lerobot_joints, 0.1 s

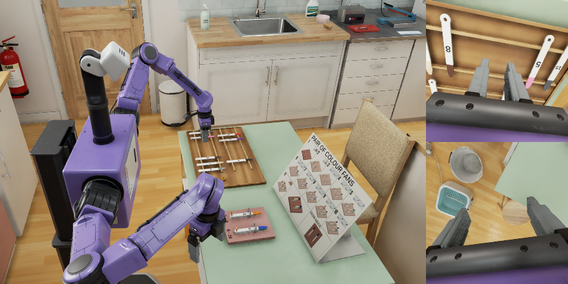R joints 152 78 48 124 -27 -123 129, 383 -317 1051, 0 0 -100, 68 73 0, 94. L joints 167 46 -28 109 -34 -51 16, 381 510 873, 0 -1 -100, -15 99 -1, 28. Torso joints 715. Base. Camera 372 -1055 1910, 3 83 -56, 100 -3 1
{"right_j1.pos": 152.0, "right_j2.pos": 77.7, "right_j3.pos": 48.1, "right_j4.pos": 124.5, "right_j5.pos": -26.9, "right_j6.pos": -123.3, "right_j7.pos": 129.4, "right_grip.pos": 100, "left_j1.pos": 166.9, "left_j2.pos": 46.3, "left_j3.pos": -28.0, "left_j4.pos": 109.3, "left_j5.pos": -34.2, "left_j6.pos": -50.8, "left_j7.pos": 15.6, "left_grip.pos": 30, "t1.pos": 714.9, "forward.pos": 0.0, "left.pos": 0.0, "turn_left.pos": 0.0}

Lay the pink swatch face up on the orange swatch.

{"right_j1.pos": 152.0, "right_j2.pos": 77.5, "right_j3.pos": 48.2, "right_j4.pos": 124.5, "right_j5.pos": -26.9, "right_j6.pos": -123.3, "right_j7.pos": 129.5, "right_grip.pos": 100, "left_j1.pos": 166.0, "left_j2.pos": 46.9, "left_j3.pos": -34.7, "left_j4.pos": 102.3, "left_j5.pos": -27.4, "left_j6.pos": -50.3, "left_j7.pos": 2.5, "left_grip.pos": 30, "t1.pos": 714.9, "forward.pos": 0.1, "left.pos": -0.1, "turn_left.pos": 0.0}
